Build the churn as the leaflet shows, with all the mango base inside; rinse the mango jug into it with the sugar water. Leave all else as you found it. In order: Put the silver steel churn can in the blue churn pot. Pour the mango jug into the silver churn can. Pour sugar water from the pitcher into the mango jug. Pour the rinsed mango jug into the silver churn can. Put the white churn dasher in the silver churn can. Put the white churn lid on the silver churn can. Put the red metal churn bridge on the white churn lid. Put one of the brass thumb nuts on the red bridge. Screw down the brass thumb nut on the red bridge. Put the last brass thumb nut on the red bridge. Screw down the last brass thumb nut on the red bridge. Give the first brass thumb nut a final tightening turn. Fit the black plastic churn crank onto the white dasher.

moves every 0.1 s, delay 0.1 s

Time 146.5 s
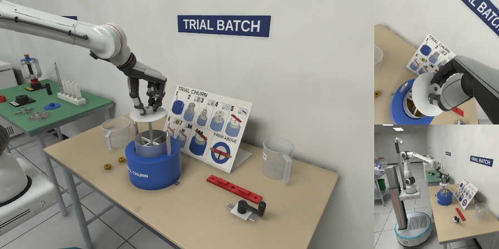C526 R461592462499600502562499578028t522543676i534592678m509592678r486561579l469559572e348504406

hold
hold
hold
R502502499
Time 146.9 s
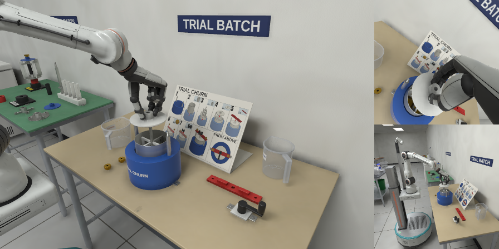C526 R461594461499600500562500578028t522543676i534592678m509592678r486561579l469559572e349504406

R503505500500500499500
R502508500
R500509500
R500510499
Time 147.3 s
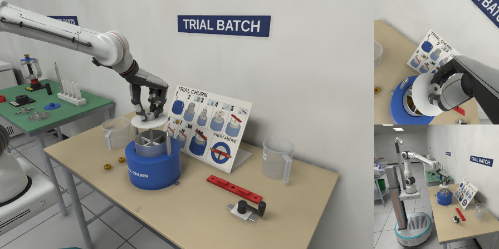C526 R462597461500600500562500578028t522543676i534592678m509592678r486561579l469559572e350504407

R500511499
R499516500
R499521500t503515496i498491497m499493497
R500521500
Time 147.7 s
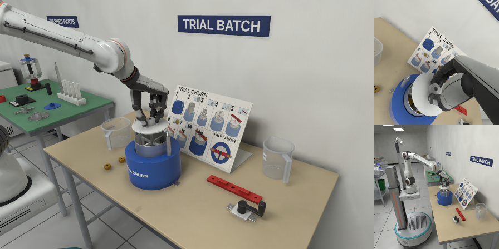C526 R462603461500600500562500578028t522543676i534592678m509592678r486561579l469559572e353504407

R500518500
R499514500
R499511500
R500509500
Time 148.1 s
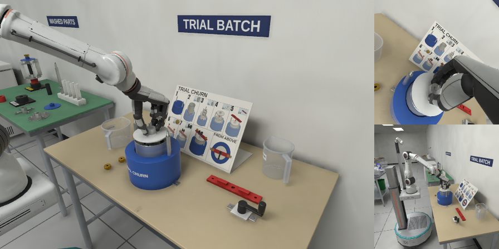C526 R462611461500600500562500578028t523543677i534592678m508591677r486561579l469559572e355504408

R500509499
R500505499
Rt501515497
hold
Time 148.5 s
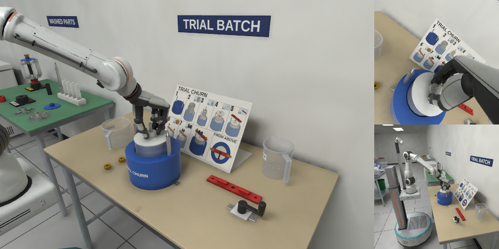C526 R462614461500600500562500578028t523543677i534592678m508591677r486561579l469559572e356504408

hold
R499501500t500508498i499495499m500497499
Rt500500499i500499500m500499500
Rt500499500i500501500m500501500
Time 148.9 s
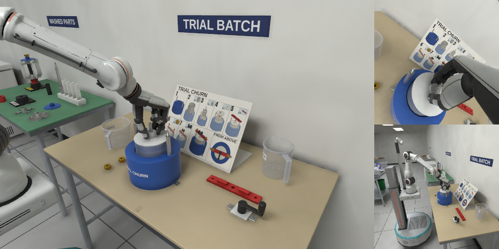C526 R462614461500600500562500578028t523542677i534592678m508592677r486561579l469559572e356504408

Rt500498500i500502500m500502500
Rt500499500i500503500m500503500
Rt500498500i500503500m500503500
Rt500490500i500509500m500508500r500498505l501498504
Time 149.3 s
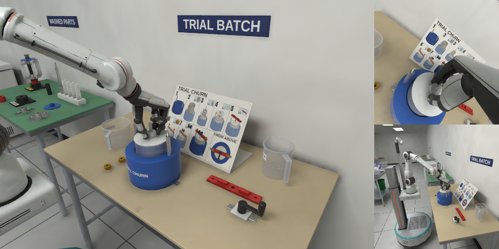C526 R462614461500600500562500578032t523540677i534594678m508594677r486561579l469559572e356504408

Rt499486500i500512500m500509501l500498505
Rt499486499i500512499m500507500r500497510l501497508
Rt499491499i500508499l501498506
Rt500499500i500505500m501501500r500500505l500500504
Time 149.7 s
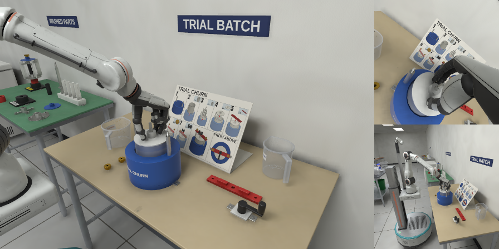C526 R462614461500600500562500578056t521526676i534606677m508602678r486558587l469556579e356504408

R500499500t500504501i500498501r500500503l500500502
Ri500495501r500500503l500500503
Ri500494500
Ri500495500r500499502l501500502
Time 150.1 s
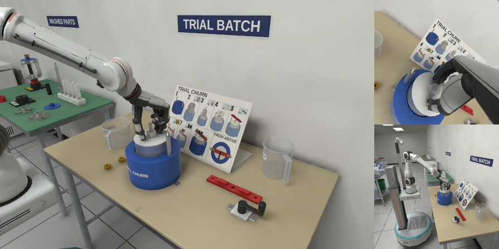C526 R462614462500600500562500578054t522529677i534605678m509603678r486558592l469556583e356504408

Rl501500501
Rt500501499i500500501
Ri500501500
hold
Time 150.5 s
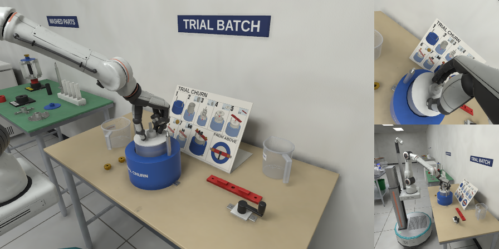C526 R462614462500600500562500578051t522530677i534602678m509603678r486557593l470556584e356504408

Ri500502499
Ri500502500
R500493499i500501500
R500480499
